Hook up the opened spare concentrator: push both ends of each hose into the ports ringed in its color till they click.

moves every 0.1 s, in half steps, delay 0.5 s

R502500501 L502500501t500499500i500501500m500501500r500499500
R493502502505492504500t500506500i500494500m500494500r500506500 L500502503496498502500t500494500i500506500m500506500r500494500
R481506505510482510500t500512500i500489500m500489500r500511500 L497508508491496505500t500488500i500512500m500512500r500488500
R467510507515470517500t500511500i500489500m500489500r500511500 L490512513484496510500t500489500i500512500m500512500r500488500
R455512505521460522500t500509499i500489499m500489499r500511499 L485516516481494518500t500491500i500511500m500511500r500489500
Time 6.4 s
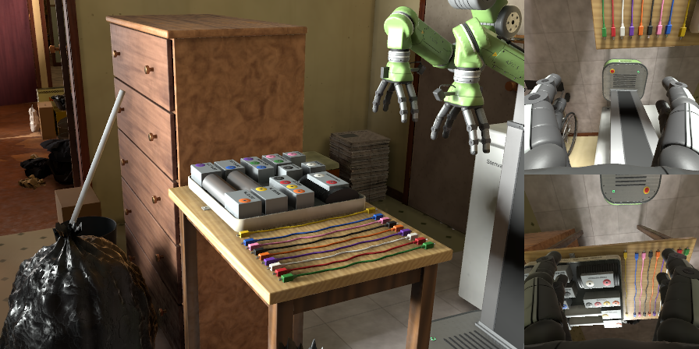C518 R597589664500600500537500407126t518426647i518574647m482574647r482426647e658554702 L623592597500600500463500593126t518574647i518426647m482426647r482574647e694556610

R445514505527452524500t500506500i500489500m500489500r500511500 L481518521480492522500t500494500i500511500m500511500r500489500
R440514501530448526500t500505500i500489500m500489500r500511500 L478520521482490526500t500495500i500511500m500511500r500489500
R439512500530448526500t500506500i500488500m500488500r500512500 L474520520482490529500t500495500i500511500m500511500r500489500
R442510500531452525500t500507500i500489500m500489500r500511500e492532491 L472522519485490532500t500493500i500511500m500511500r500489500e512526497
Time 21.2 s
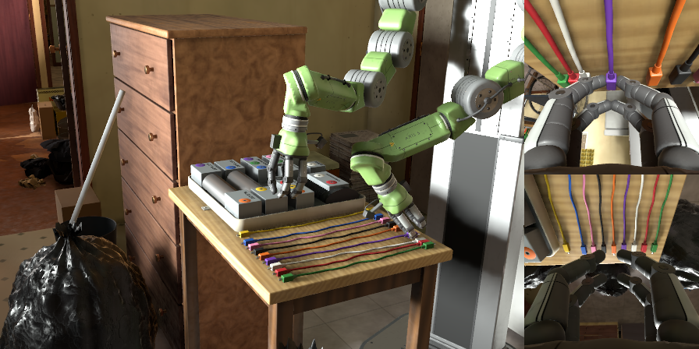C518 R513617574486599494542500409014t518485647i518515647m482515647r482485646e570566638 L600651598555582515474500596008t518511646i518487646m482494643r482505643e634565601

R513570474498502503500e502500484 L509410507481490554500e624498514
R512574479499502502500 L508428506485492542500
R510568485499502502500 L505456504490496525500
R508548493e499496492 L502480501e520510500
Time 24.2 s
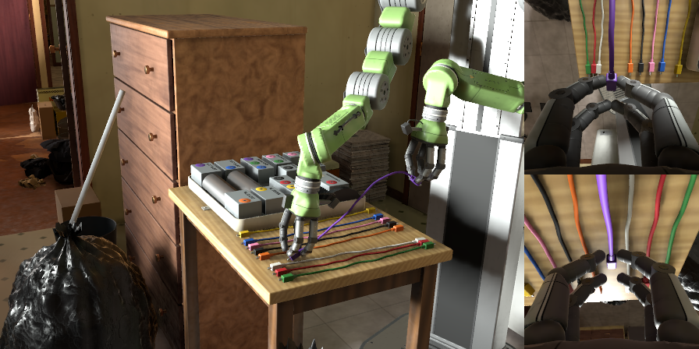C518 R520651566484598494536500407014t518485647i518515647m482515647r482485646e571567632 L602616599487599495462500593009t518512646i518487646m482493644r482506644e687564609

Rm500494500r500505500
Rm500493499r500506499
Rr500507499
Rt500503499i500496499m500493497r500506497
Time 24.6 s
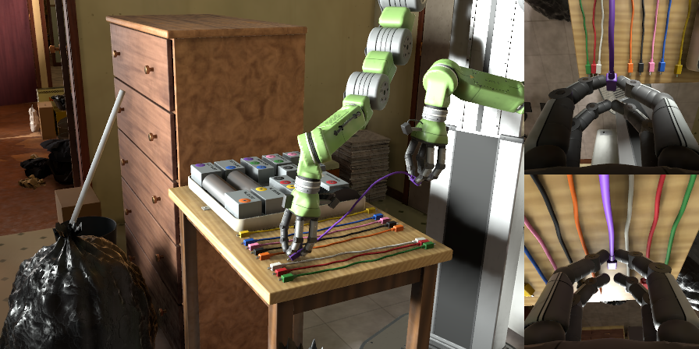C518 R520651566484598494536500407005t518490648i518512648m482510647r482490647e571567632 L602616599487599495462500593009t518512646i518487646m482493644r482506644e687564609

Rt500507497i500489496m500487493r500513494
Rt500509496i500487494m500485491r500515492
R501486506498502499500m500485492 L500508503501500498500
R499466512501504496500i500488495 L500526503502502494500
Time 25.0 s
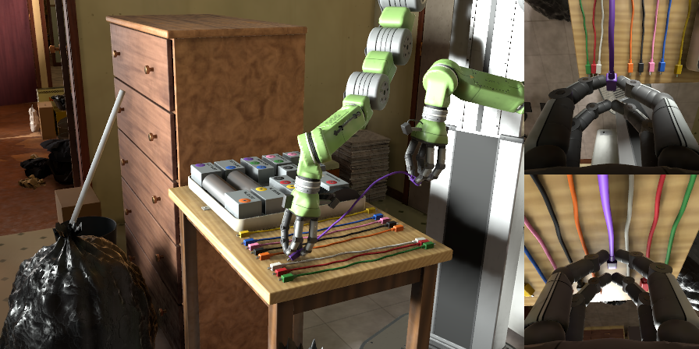C518 R520651566484598494536500407006t518490647i518512647m482506648r482493648e571567632 L602616599487599495462500593009t518512646i518487646m482493644r482506644e687564609

R495440519502506494500t500509497i500487495m500484493r500515493 L500548500504504488500
R491418524503506490500t500510496i500486494m500483491r500517492e494500513 L498566499506506482500e482506501
R491404528504508488500t500512495i500483492m500480489r500519490e489496511 L498576499508508481500t500491497i500513495m500506498r500495498
R491398528506510487500t500513493i500480490m500477487r500522488e483486505 L497578498508508481500t500490495i500516493m500508496r500492496
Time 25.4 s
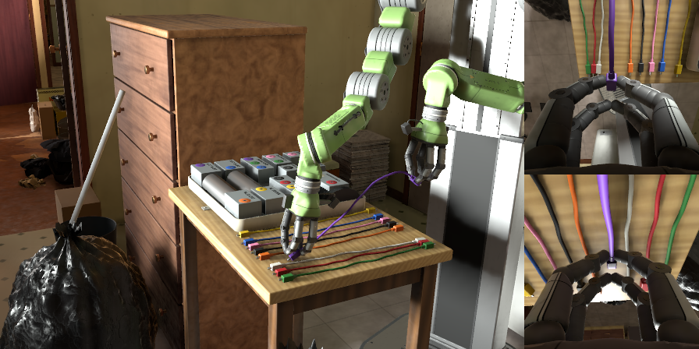C518 R520651566484598494536500407003t518491646i518510646m482505647r482494647e571567632 L602617599487599495462500593009t518512646i518487646m482493644r482506644e687564609

R491400528506510487500t500515493i500478489m500475486r500524487 L497582498506508479500t500488495i500518492m500510495r500490495
R491400528506508487500t500516492i500476487m500473484r500526485 L498586496506508479500t500486493i500521490m500512493r500487493
R492414527504508488500t500517491i500474486m500472483r500528483 L498578499505506484500t500484493i500523489m500514493r500485493
R495440519505506491500 L500564500503504490500t500483492i500525487m500517491r500483491
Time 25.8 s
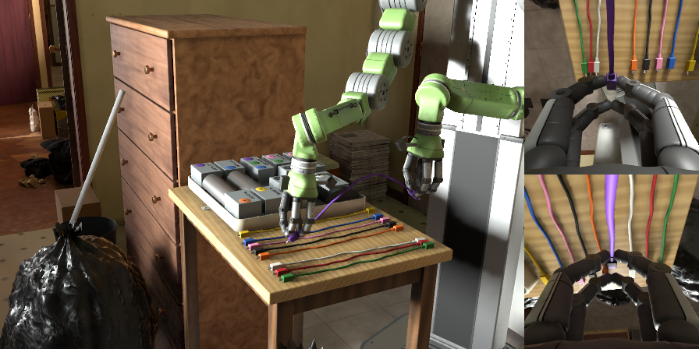C518 R519638570489599495532499405003t518492646i518510646m482505647r482494647e571568635 L602628599496600499465500594009t518512646i518487646m482493644r482506644e682565609

R499466512 L502542501502502494500
L502518501
Lm500516491
L503500500499500502500t500488495i500518492m500509496r500491496
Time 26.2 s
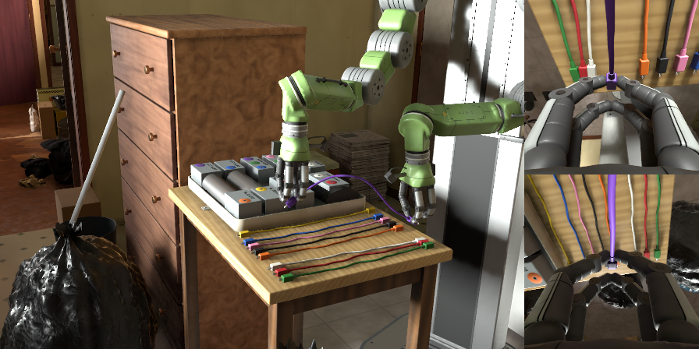C518 R517618575497600498526499403002t518492646i518510646m482504647r482494647e568564636 L602645599512599504471500596008t518512646i518487646m482494643r482506643e671569608

Lt500493497i499511496m500503499r500497499
R502498501
R502498501498500499500
Lt500496499i500506498m500502499r500498499
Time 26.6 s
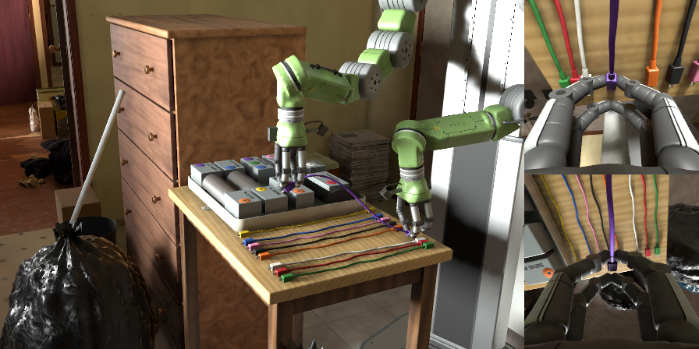C518 R516612577500600500524500403002t518492646i518510646m482504647r482494647e566561636 L602652599516599505472500596008t518511646i518487646m482495643r482505643e666571607

L500498500t500499500i500501500m500501500r500499500
L499498502t500501500i500499500m500499500r500501500
L499498502t500501500i500499500m500499500r500501500
L499498502t500502499i500498499m500498499r500502499
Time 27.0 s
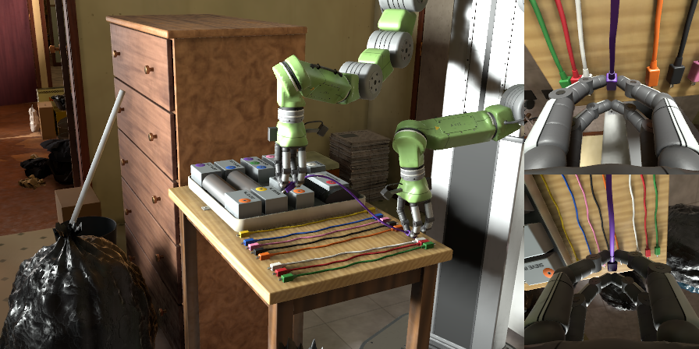C518 R516612577500600500524500403002t518492646i518510646m482504647r482494647e566561636 L602652598515599505472500596009t518512646i518487646m482494644r482506644e666571607

L498498499t500503500i500497500m500497500r500503500
L494496498
L490494497i500499500m500496501r500505501
L487492497t500501500m500495502r500506502
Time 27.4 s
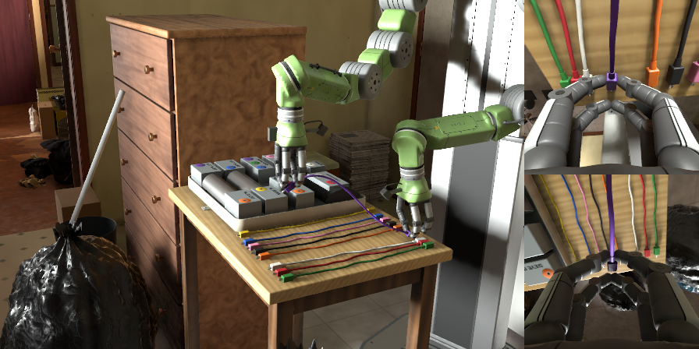C518 R516612577500600500524500403002t518492646i518510646m482504647r482494647e566561636 L601652598516599505472500596012t518514647i518485647m482493644r482507644e666571607

Lm500494502r500506502
hold
Lm500497501
Lr500502501
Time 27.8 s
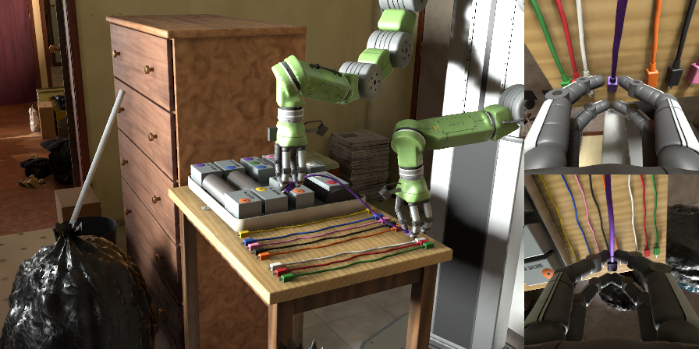C518 R516612577500600500524500403002t518492646i518510646m482504647r482494647e566561636 L600652598516599505472500596017t518516647i518483646m482490644r482510644e665571607

Lt500495500i500504501m500503501r500496501
L503498502
Lt500495500i500504500m500505500r500495500
Lt500495500i500506500m500506500r500494500
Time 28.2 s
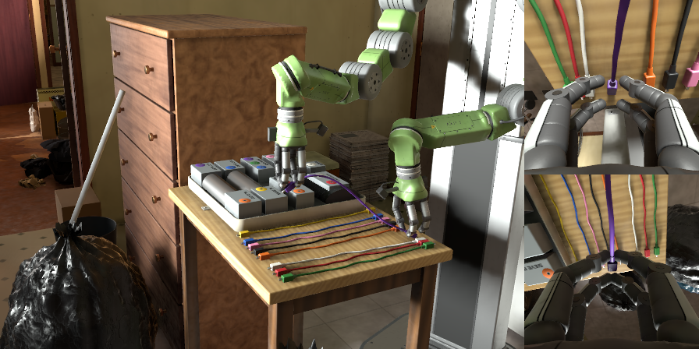C518 R516612577500600500524500403002t518492646i518510646m482504647r482494647e566561636 L599651598516599505472500596018t518517647i518483646m482484646r482516646e663571607

Lt500495500i500506500m500506500r500494500
Lt500495500m500505500r500494500
Lt500500499i500501499m500506499r500495499
Lt500494497i500509496m500507497r500493497
Lt500487494i500520491m500516492r500484492
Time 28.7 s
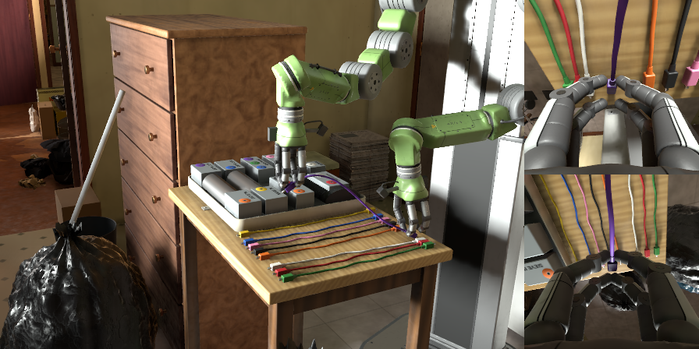C518 R516612577500600500524500403002t518492646i518510646m482504647r482494647e566561636 L599651598515599505472500596009t518512647i518487647m482487647r482512647e664571607

Lt500480490i500528485m500524486r500475485
Lt500480490i500529484m500525485r500475485
Lm500524486
L502490501498500506500
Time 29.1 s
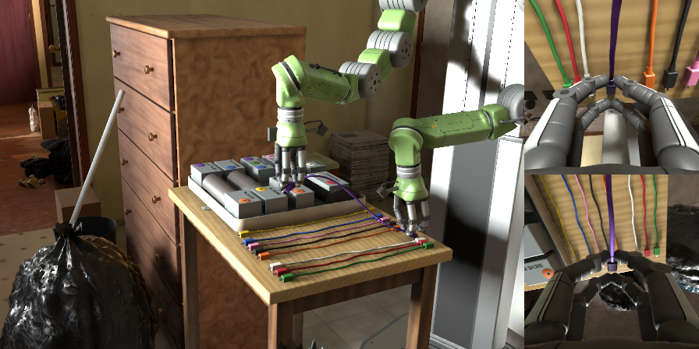C518 R516612577500600500524500403002t518492646i518510646m482504647r482494647e566561636 L599651598515599505472500596005t518510647i518489648m482493647r482507647e664571607

L502476501494500518500
R501494506500506500500 L501458493491502531500
R500488513501516498500 L502444478489504543500
R500480523501530496500 L503444457489506540500
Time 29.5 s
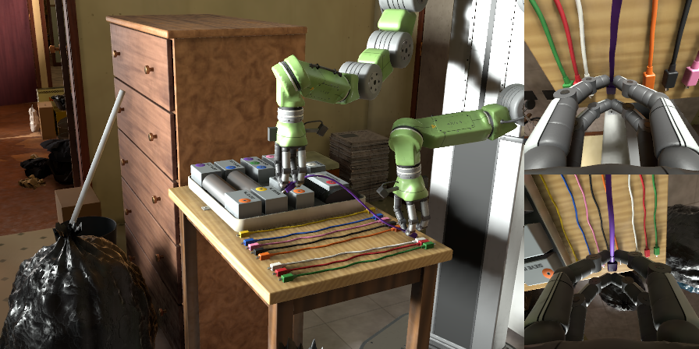C518 R516612577500600500524500403002t518492646i518510646m482504647r482494647e566561636 L599651598515599505472500596002t518508646i518490647m482495646r482505646e664571607

R500472533501544493500 L504456437491508531500
R500466538501552493500 L499468423494508523500
R505466539499556492500e501492524 L492474420495508519500
R512466540499556492500e507494526 L486476420495510516500
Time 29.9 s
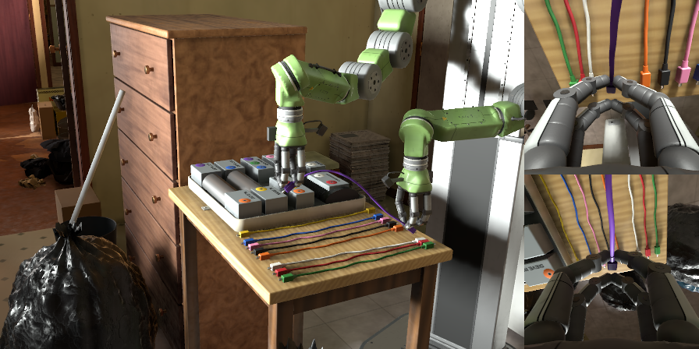C518 R516612578500600500521500402002t518492646i518510646m482504647r482494647e566561636 L598645597500600500473500596002t518508646i518490647m482495646r482505646e671570608

R519466538499556492500 L481474424495510516500
R526464535499556492500 L477474426495510516500
R534466534496556492500 L473476428496510515500
R541464529496556492500 L467474428496510515500
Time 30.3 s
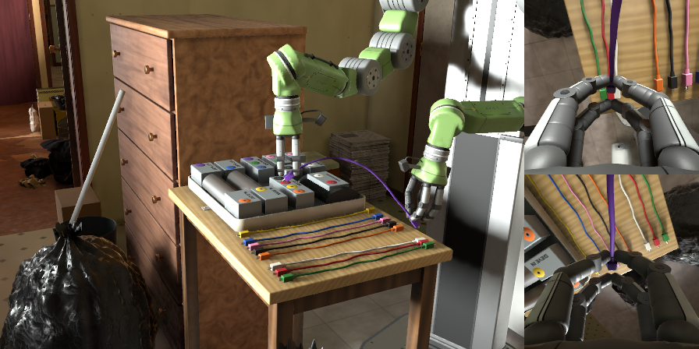C518 R516606584505600499490500400002t518492646i518510646m482504647r482494647e565558639 L598637583479598496478499598002t518508646i518490647m482495646r482505646e683569612

R545464527496558492500e537472540 L463472430496510515500e455526470
R550464521496558492500e542474538 L460474435499510514500e454526464
R555464518495556493500e546486539 L454474439499512514500
R560462511494556495500e547494537 L452474442499512514500
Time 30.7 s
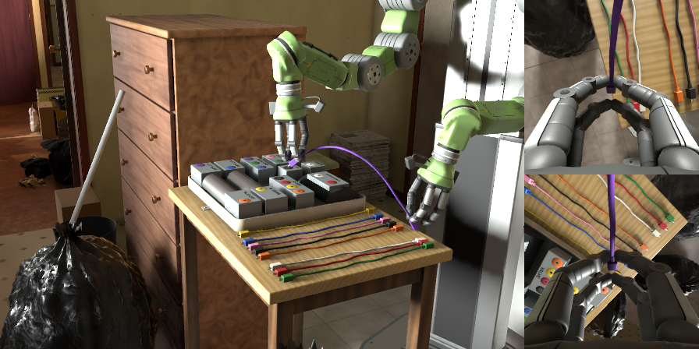C518 R520599591509599495452499412002t518492646i518510646m482504647r482494647e568557646 L593632567467594495485500599002t518508646i518490647m482495646r482505646e679570613

R563464507494556495500e547498534 L451474446499512514500
R567464502494556495500e545506530 L450474450499514514500e475496473
R572464496492556497500 L449474452499514514500e456494450
R577462487492556497500 L446474455500516513500
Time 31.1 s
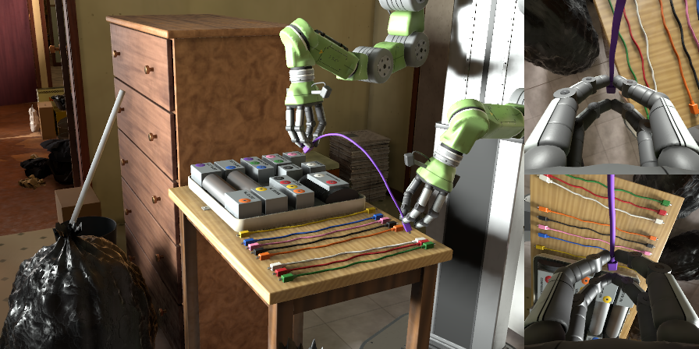C518 R529592596510599487421500439002t518492646i518510646m482504647r482494647e576553654 L585627553458591497493499600002t518508646i518490647m482495646r482505646e670574607

R580464479492556497500 L445474459500516513500
R583464472493556499500 L446476468502516514500
R586464466493556499500 L445474472500518516500
R577466464493550499500 L453478478502518514500
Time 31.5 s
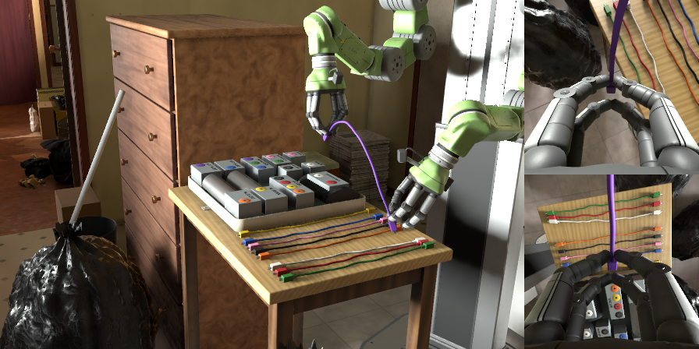C518 R542584597505598479403499474002t518492646i518510646m482504647r482494647e586553662 L574622542449586501502500600002t518508646i518490647m482495646r482505646e661573598

R562472467496540499500 L464482484501514511500
R540482478496526499500 L478488493501508508500
R520490490
Re495518483
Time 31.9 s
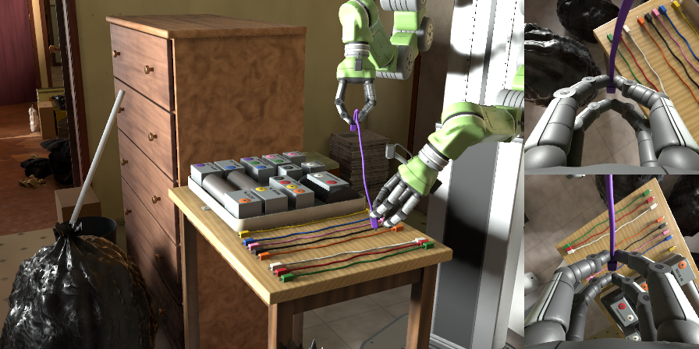C518 R558577592495596473401499514002t518492646i518510646m482504647r482494647e595552668 L562617534441581509514499599002t518508646i518490647m482495646r482505646e652571587

L502498504
Re494516485
Re496514489 Le498498499
hold
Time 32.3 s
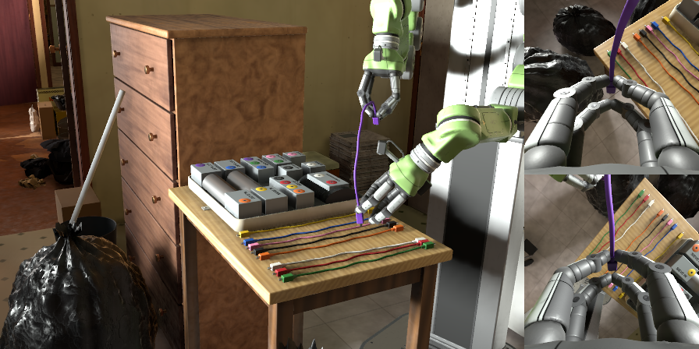C518 R569572586488595472408500538002t518492646i518510646m482504647r482494647e597552666 L555614531437576515523500597002t518508646i518490647m482495646r482505646e646568580

hold
hold
hold
hold
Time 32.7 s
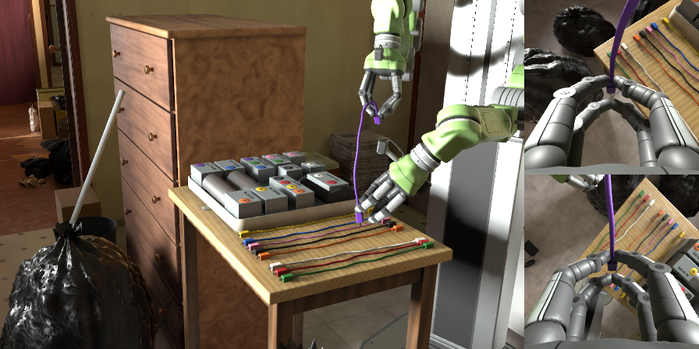C518 R569572586489595472408500538002t518492646i518510646m482504647r482494647e597553666 L555613532437576515523500597002t518508646i518490647m482495646r482505646e646568580

R502500504
L500498503
hold
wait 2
B500498497
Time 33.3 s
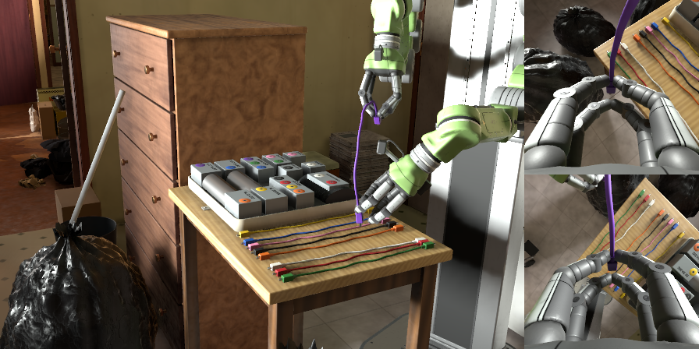C518 R569572586489595472408500538002t518492646i518510646m482504647r482494647e596555665 L555613531437576515523500597002t518508646i518490647m482495646r482505646e646568580

B500491489
B500481476
R495500506500500500500 B499471463
B499462451
B498454441
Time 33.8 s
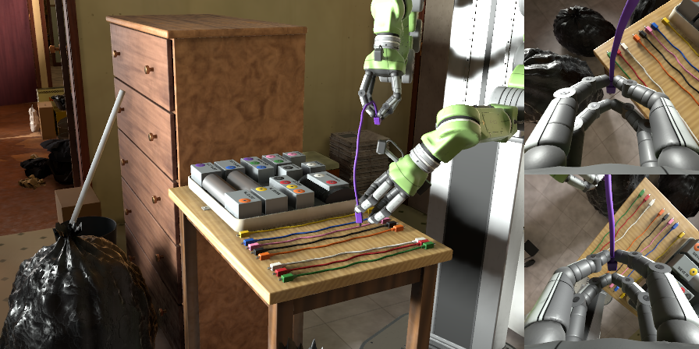C518 R569572586489595472408500538002t518492646i518510646m482504647r482494647e596555665 L555613532437576515523500597002t518508646i518490647m482495646r482505646e646568580

L498496506498500499500 B497447432
B496441425
B496439421
B496438419
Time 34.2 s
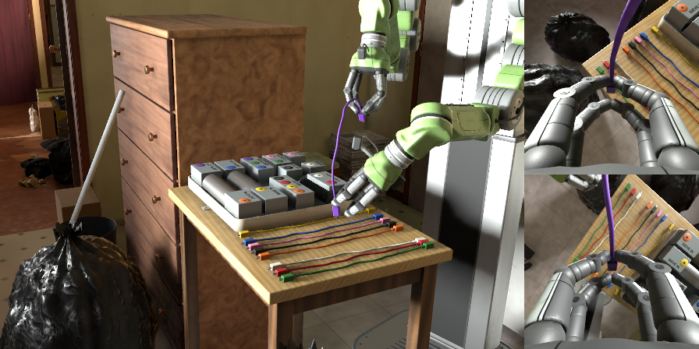C518 R559572598486595473411500545002t518492646i518510646m482504647r482494647e593555673 L541614544438576520530500595002t518508646i518490647m482495646r482505646e637568585

B495438419
B496439422
B496443427
B497448433
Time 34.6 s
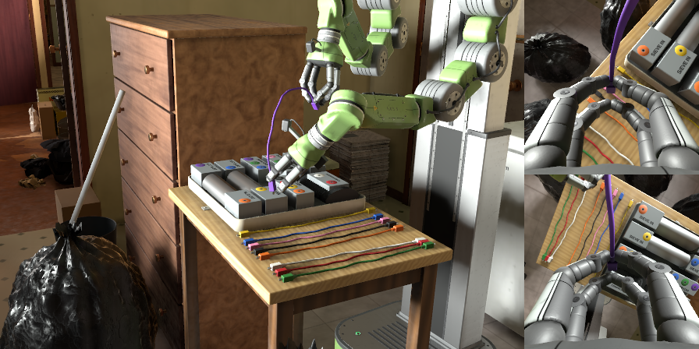C518 R534572635482595476421500562002t518492646i518510646m482504647r482494647e583555700 L506614586443576531548500587002t518508646i518490647m482495646r482505646e610568605

L504498498 B498455441
B499462451
B499472463
B499481476
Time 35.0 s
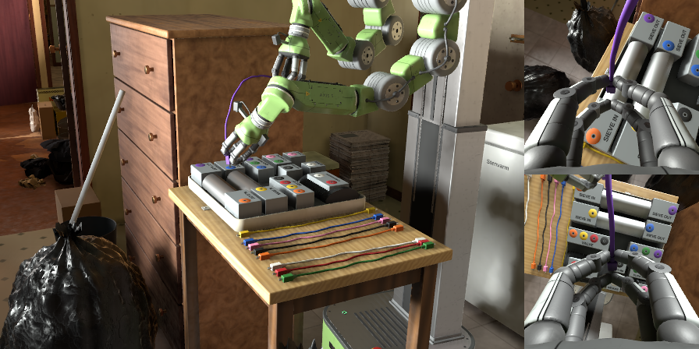C518 R516572682477595481437500578002t518493646i518510646m482504647r482494647e579555733 L478613640452576543567500574002t518508646i518490647m482495646r482505646e584568635

B500492489
hold
hold
hold
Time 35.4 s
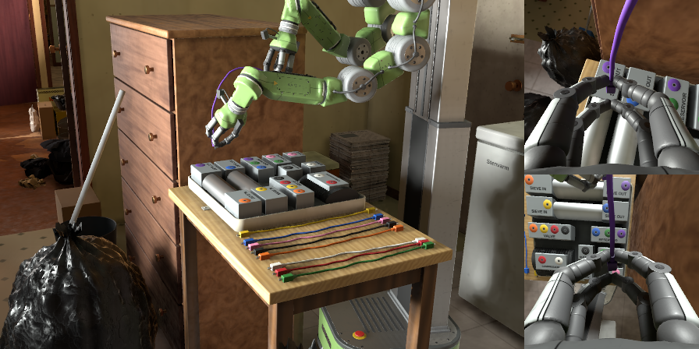C518 R510572717474595484451501587002t518493646i518510646m482504647r482494647e580555759 L466613682459577550578501563002t518508646i518490647m482495646r482505646e568568661

hold
hold
R504498508
hold
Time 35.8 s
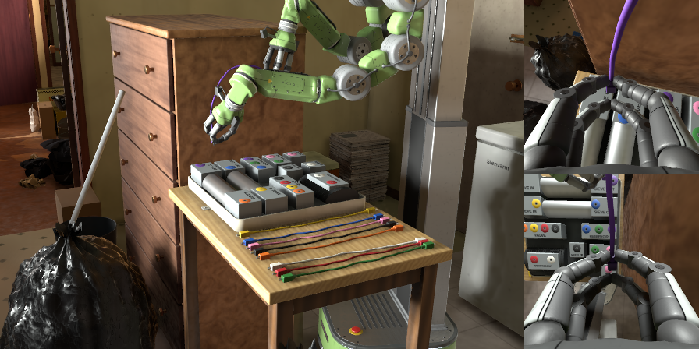C518 R510572723473595486453500588002t518493646i518510646m482504647r482494647e581555765 L465613689461576551580500560002t518508646i518490647m482495646r482505646e565568669

hold
hold
R502518481497504508500 L492500497502504501500
R500542467493510515500 L483500499503506502500
